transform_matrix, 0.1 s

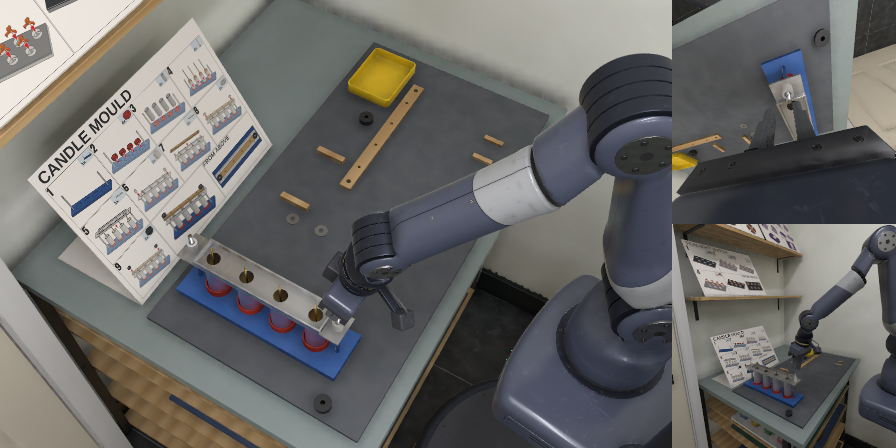R 413 219 170, 25 2 -97, -9 100 0, 27. Base. Camera 102 642 1166, 34 -44 -83, -79 -62 1
matrix: -0.963 -0.090 0.253 0.413 -0.088 0.996 0.021 0.219 -0.254 -0.002 -0.967 0.170; gripper: 0.027
base: 0.000 0.000 0.000

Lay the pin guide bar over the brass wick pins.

matrix: -0.973 0.032 0.230 0.430 0.031 0.999 -0.007 0.184 -0.230 0.000 -0.973 0.181; gripper: 0.040
